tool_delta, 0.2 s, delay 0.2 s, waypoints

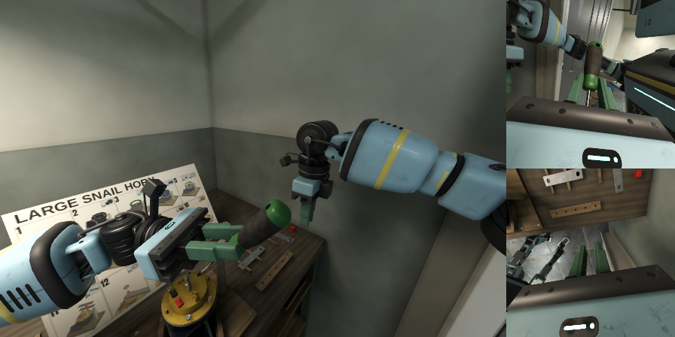R 137 278 389, -1 100 0, 62 0 79, 15. L -24 179 198, 93 -21 -29, -30 0 -96, 26. Base. Camera 469, 0 34 94, 100 0 0

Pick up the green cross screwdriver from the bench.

R501498499499499501500 L500501499502499500474 B487512609
